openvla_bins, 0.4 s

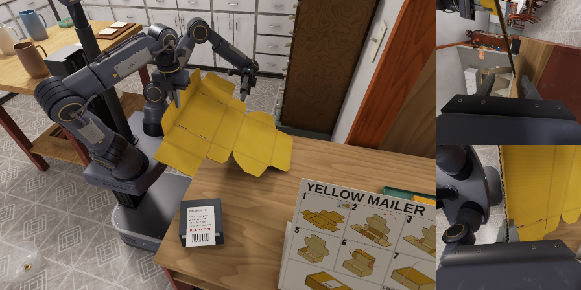R -144 -143 867, 5 71 70, 96 17 -24, 3. L 110 -227 1096, -23 69 -68, -2 70 72, 59. Base. Camera 710, -5 -71 -70

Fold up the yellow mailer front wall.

122 121 123 128 128 128 0 123 137 119 128 131 135 138 128 128 128
